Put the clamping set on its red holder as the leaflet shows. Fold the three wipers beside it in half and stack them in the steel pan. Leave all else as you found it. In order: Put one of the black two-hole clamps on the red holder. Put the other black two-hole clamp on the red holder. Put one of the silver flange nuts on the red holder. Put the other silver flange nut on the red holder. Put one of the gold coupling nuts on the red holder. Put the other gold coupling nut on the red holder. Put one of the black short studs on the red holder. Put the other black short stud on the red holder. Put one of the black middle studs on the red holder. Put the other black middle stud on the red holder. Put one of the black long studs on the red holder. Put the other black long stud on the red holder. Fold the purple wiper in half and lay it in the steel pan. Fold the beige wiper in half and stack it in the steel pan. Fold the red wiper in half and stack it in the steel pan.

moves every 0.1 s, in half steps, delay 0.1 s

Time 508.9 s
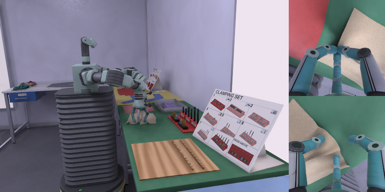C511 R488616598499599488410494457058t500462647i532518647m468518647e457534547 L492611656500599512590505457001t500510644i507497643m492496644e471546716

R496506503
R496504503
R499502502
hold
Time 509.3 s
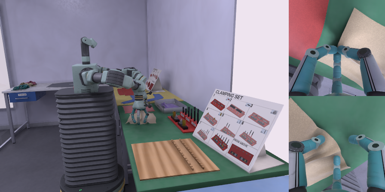C511 R488617598499599488410493458059t500462647i533519647m468519646e457535547 L492611656500599512590505457001t500510644i507497643m492496644e471546716

R497500501
L499498502
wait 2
Rt500499500
hold
Rm499499501
hold
Rm498499501
hold
Rm498500501
hold
Rm497500501
R499500502499500502500
R500500500500500504500
hold
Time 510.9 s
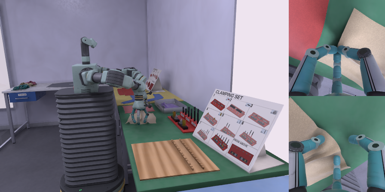C511 R488617598498599488410493458059t500462647i533519647m468519647e457535547 L492611656500599512590505457001t500510644i507497643m492496644e471546716

hold
hold
R499502502t500502500i498499500m501499500
R501502503t500505499i493496498m508496498
R503502504t500511498i486492496m515491495
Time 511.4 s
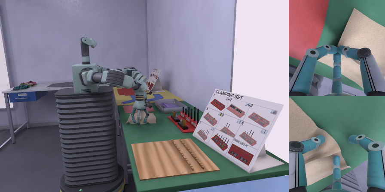C511 R488617598496599488410492458059t500463646i532519647m467519647e457535547 L492611656500599512590505457001t500510644i507497643m492496644e471546716

R503502504t500515496i482489493m520488492
R501500503t500514496i485491494m516490493
R501498503t500511497i489494496m512493496
R503496504t500507499i494497499m506496499
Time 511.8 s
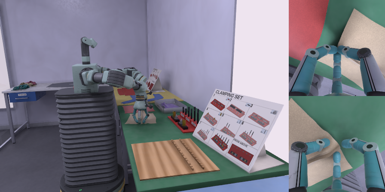C511 R489618598496599488410492458024t500476643i516509641m485509641e458535548 L492611656500599512590506457001t500510644i507497643m492496644e471546716

Ri496498501m503498501
R503498504t500491505i512507507m487508507
R503498504t500491505i510506507m490506507
R504498505t500494504i510506505m490506505
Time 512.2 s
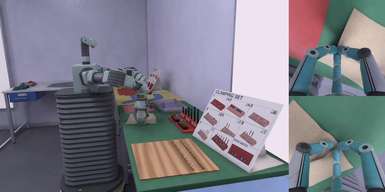C511 R490618599496599488410492458014t500481643i512507642m488507641e459535549 L492611656500599512590505457001t500510644i507497643m492496644e471546716

R504498505t500498503i502501502m498501502
R504500505t500502500i494496498m505497498
R504500505t500506498i487492494m512493495
Rt500506497i487493494m512492495
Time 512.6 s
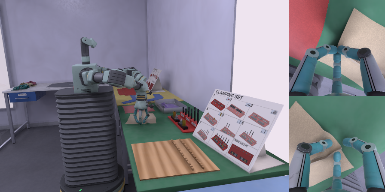C511 R490618599496599488410492458028t500480645i520512647m480512646e459535549 L492611656500599512590505457001t500510644i507497643m492496644e471546716

Rt500502499i494497498m505496498
Rt500499501i500501501m500500501
Rt500497502i503502503m497502502
Ri504502502m497502502
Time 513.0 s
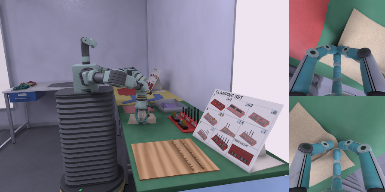C511 R491618599496599488410492458011t500484644i510506643m489506643e460535549 L492611656500599512590505457001t500510644i507497643m492496644e471546716

Ri503502502m497502502
Rt500498502
Rt500493503i507504502m493504502
Rt500491503
Rt500490502
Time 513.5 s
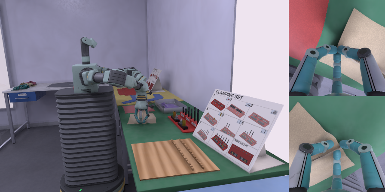C511 R491618599496599488410492458017t500483645i514508645m486509645e460535549 L492611656500599512590505457001t500510644i507497643m492496644e471546716

Rt500490502m496502501
Rt500491502m497502501
Rt500497501i499499499m499500500
R500500504t500505499i492495496m507496497
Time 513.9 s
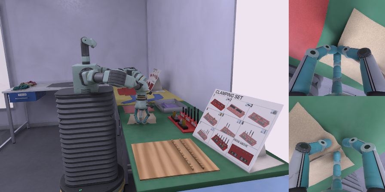C511 R491618599496599488410492458028t500478646i519511646m481511646e460535549 L492611656500599512590505457001t500510644i507497643m492496644e471546716

R502502505t500511496i485492493m514492493
R502502505t500513495i484491492m516490492
R502500505m512493494
Rt500506498i492495496m509495496
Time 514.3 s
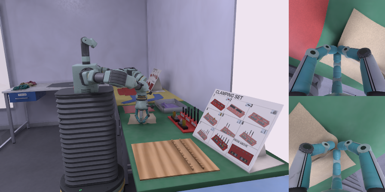C511 R492618600496599488410491458005t500487642i508504641m491504642e461535550 L492611656500599512590506457001t500510644i507497643m492496644e471546716

R502498505t500505499
R501498503i492497497m510496496
Rt500505498i491497496m510496495
Rt500505498i490496496m511495495
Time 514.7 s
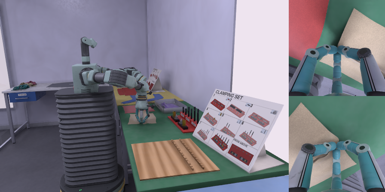C511 R492618600496599488410491458003t500490642i508503642m491504643e461535550 L492611656500599512590505457001t500510644i507497643m492496644e471546716

Rt500505498i490496495
Rt500505498
Rt500506498i490496495m512495494
Ri489495494
Rm512494493
Rt500507497m513494493
Ri488495494
hold
Ri488495493
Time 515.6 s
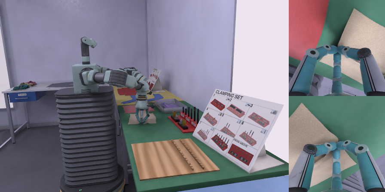C511 R492618600496599488410491458001t500491644i507502643m491504644e461535550 L492611656500599512590505457001t500510644i507497643m492496644e471546716

Rt500508496m514493492
hold
hold
Ri487494492
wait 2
R497496501
R497490501498498499500
R500482500499496497500
R500478500499494497500
R498474499499494497500
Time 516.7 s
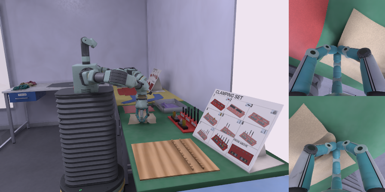C511 R492617600497599488410492457001t500492644i507502643m491504644e461534550 L492611656500599512590506457001t500510644i507497643m492496644e471546716

R497474501499494497500
R499474502499494497500
R499476502501494498500
R499478502501494498500
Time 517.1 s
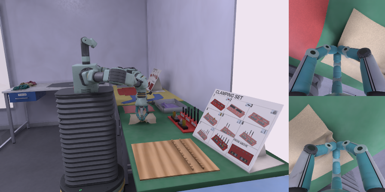C511 R492613600499599487412493453000t500492644i506502643m491503644e460533550 L492611656500599512590505457001t500510644i507497643m492496644e471546716

R497482501m515493492
R497488501
hold
Rm515493491
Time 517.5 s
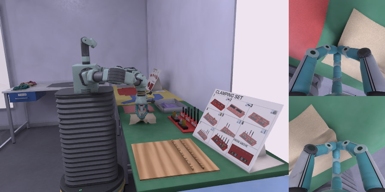C511 R492611600500599488413494451000t500491644i507502643m491503645e459531549 L492611656500599512590505457001t500510644i507497643m492496644e471546716

hold
Rt500509496
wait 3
Ri487494492
hold
hold
R499496502t500509495 L497496501
R499490502499498497500 L496490503
R499484502 L496484503501500498500
R499476502498496495500 L495476502500502496500
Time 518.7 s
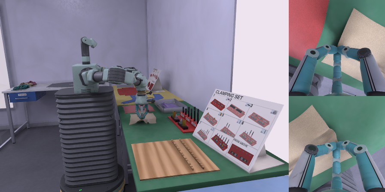C511 R493610600500599488413494451000t500492644i506502643m491504645e459531549 L492610656500599512590505457001t500510644i507497643m492496644e471546716

R499470502498496495500 L495470502501502494500
R499464502499494493500 L493464501499504493500
R499460502500494491500 L493462501499502493500
R502458501501494489500 L493460501500502491500
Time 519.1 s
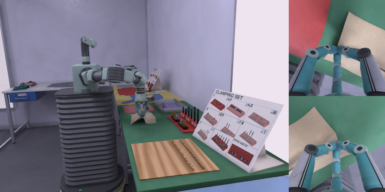C511 R493605600504599487414497448000t500492644i506502643m491504645e458529548 L491605656503599512590502456001t500510644i507497643m492496644e471542717

R502458501501494489500e486478493 L493460501501500489500
R502458501499494488500e488480493 L492460503502498488500
R501460503500494487500 L492460503502496488500
R501460503499494484500 L492460503500496487500
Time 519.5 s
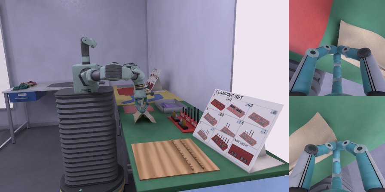C511 R494599600511599488416503445000t500492644i506502644m491504645e455526547 L490599656510599513590497456001t500510644i507497643m492496644e471536717

R501460503501494485500 L490460502501496485500
R504458502500494482500 L492460503502494483500
R503458504502494483500 L492460503502494483500
R504460505500494482500 L494460503502494483500
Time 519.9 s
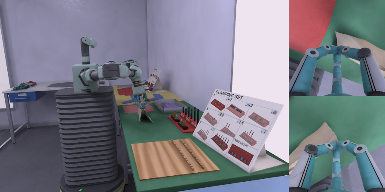C511 R495592600521597490419511442000t500492644i506502644m491504645e452525545 L490593656518597514590489459001t500510644i507497643m492496644e471529717

R506462505502494483500 L496460503500496482500
R506464505501496485500 L498464504502496483500
R506468505501496485500 L498468504501496485500
R503474504501498489500 L498476504501496489500
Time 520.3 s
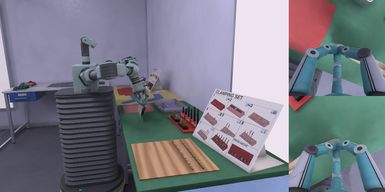C511 R497586601531595491422520440000t500492644i506502644m491504645e449524543 L490586656527595516590480461001t500510644i507497643m492496644e470522717

R501482503500498491500 L498482504500498491500
R501488503
hold
hold
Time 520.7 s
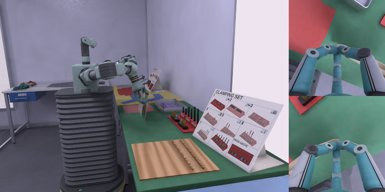C511 R497583601535593492424524439000t500492644i506502644m491504645e448523542 L490584657532593516589476462001t500510644i507497643m492496644e469519717

hold
hold
hold
hold
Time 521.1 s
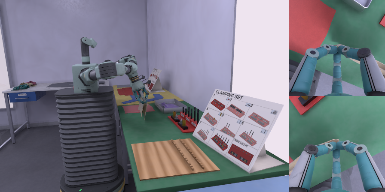C511 R498583601535593492424524439000t500492644i506502644m491504645e448523542 L490584657532593516589476462001t500510644i507497643m492496644e469519717

hold
hold
hold
hold
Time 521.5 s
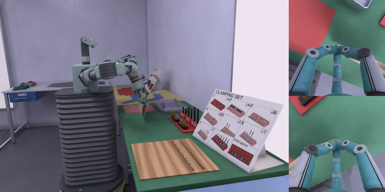C511 R498583601535593492424524439000t500492644i506502644m491504645e448523542 L490584657532593516589476462001t500510644i507497643m492496644e469519717

hold
hold
R500492509501500498500 L502492510501500498500
R504486518500500496500 L504486518500498496500
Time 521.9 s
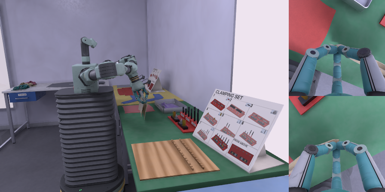C511 R498583601535593492424524439000t500492644i506502644m491504645e448523542 L490584657532593516589476462001t500510644i507497643m492496644e469519717

R511478531502498492500 L508478531502498492500
R515474540501498489500 L513474541501498489500
R520470549502498488500 L515468549502498488500
R520468551502498488500 L518466552502498488500
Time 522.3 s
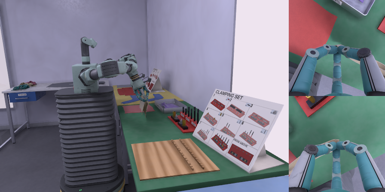C511 R500580606540592493426528439000t500492644i506502644m491504645e451521545 L492581662536592518589473462001t500510644i507497643m492496644e468516720

R523466555502498488500 L519466555502498488500e496488546
R523468555502498488500e536470539 L520470556502498488500
R524474558501498489500 L521476559501498489500
R526480559501498489500 L523482560501498489500
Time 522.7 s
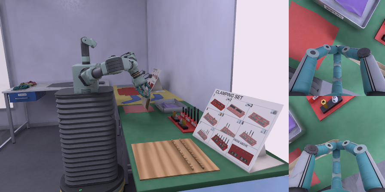C511 R504576614545589495428533439000t500492644i506502644m491504645e457517551 L495576670541589519587467463001t500510644i507497643m492496644e467513728

R527488561500498491500 L525488560502498492500
R527492561502498492500 L525492560502498492500
R527494561502498492500 L527496561501498494500
R527494561 L525496560501500494500
